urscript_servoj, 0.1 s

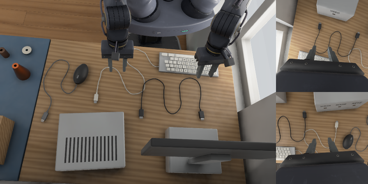R joints 17 7 9 110 -28 47 11, 435 -322 942, 27 -4 -96, -10 -100 1, 40. L joints -38 34 -8 90 -26 54 42, 508 11 958, 30 -1 -95, -2 -100 0, 40. Torso joints 437. Camera 821 -360 1691, -34 13 -93, 15 99 8
servoj([0.2956, 0.1137, 0.1632, 1.9196, -0.4860, 0.8283, 0.1919]) # right
rq_move(162) # right
servoj([-0.6640, 0.5964, -0.1478, 1.5640, -0.4505, 0.9374, 0.7293]) # left
rq_move(162) # left
set_torso([0.437])

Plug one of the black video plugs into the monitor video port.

servoj([0.2282, 0.2299, 0.1516, 1.9324, -0.6255, 0.6761, 0.4002]) # right
servoj([-0.6260, 0.6834, -0.1932, 1.5951, -0.5190, 0.7278, 0.7545]) # left
